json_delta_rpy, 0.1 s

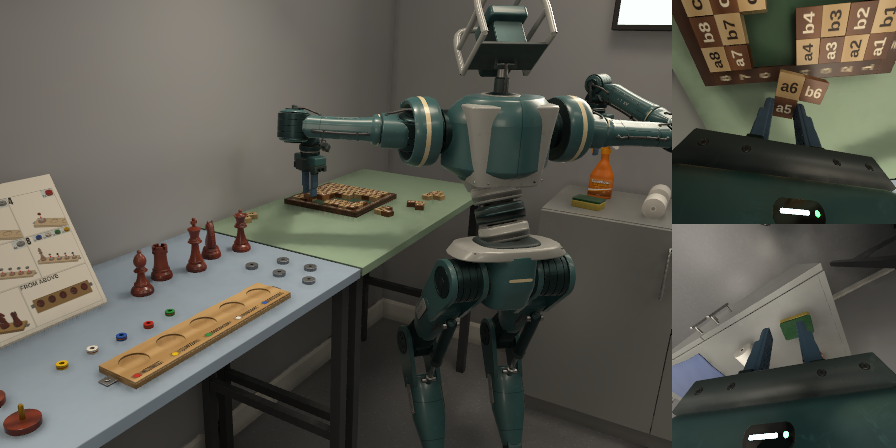R 260 -441 1012, 0 -1 -100, 87 50 0, 34. L 408 441 869, 0 0 -100, -87 -49 0, 28. Base. Camera -1450 742 1373, 93 -19 -31, -20 -98 2

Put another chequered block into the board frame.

{"left": {"position": {"x": 4.2, "y": -4.3, "z": 0.0}, "rotation": {"roll": 0.1, "pitch": -0.1, "yaw": 9.7}, "grip": 0.16}}
